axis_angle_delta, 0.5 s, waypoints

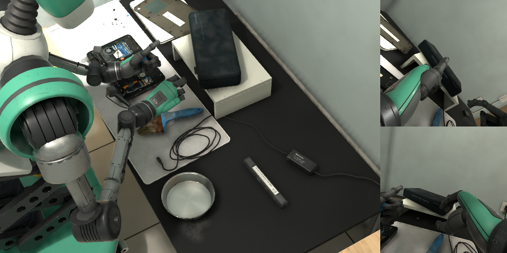R 534 52 146, 57 48 -67, 79 -7 61, 32, tips 15 23 125, 24 70 125, 6 70 125, -10 40 66, -21 39 59. L 548 157 131, 52 -85 4, -85 -53 -2, 0, tips 67 -95 80, 23 -42 60, 5 -41 60, -12 -35 47, -29 -43 56. Camera 126 -988 1412, 24 56 -79, 88 -47 -6

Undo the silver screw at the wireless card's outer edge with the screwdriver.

right position: 0.0 0.0 -0.1; rotation: -0.15 0.98 0.13 0.1; gripper: 3.2; thumb: 0.0 0.0 -0.1; index: 0.0 0.0 0.0; little: 0.0 0.0 0.0
left position: -2.6 -0.8 -0.2; rotation: -0.03 0.01 -1.00 22.9; thumb: -0.2 -0.1 0.0; index: 0.0 -0.3 -0.4; middle: 0.0 -0.3 -0.5; ring: 0.0 -0.2 -0.1; little: 0.0 -0.1 -0.1
